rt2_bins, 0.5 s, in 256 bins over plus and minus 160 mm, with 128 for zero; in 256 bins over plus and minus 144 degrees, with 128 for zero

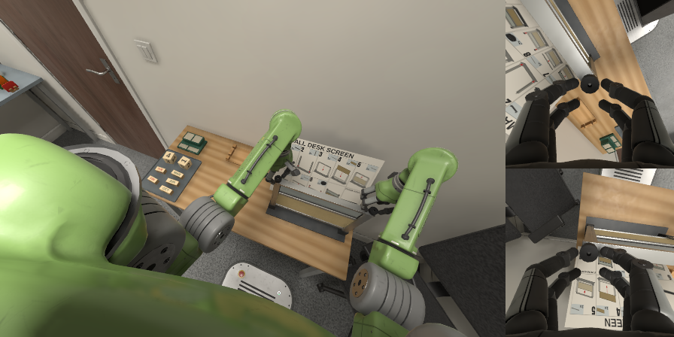R 479 -253 1038, 0 0 -100, -19 98 0, 32, tips 18 -24 147, 18 24 147, -18 23 146, -18 -23 146. L 461 93 1038, 0 0 -100, -84 55 0, 32, tips 19 24 147, 18 -24 146, -18 -23 146, -18 23 146. Base. Camera 96 27 1656, 49 21 -85, 40 -92 0

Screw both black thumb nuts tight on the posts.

0 118 138 128 128 128 182 190 128 128 128 128 128 128 128 128 128 128 128 128 114 128 128 128 128 181 191 128 128 128 128 128 128 128 128 128 128 128 128 128 128 128
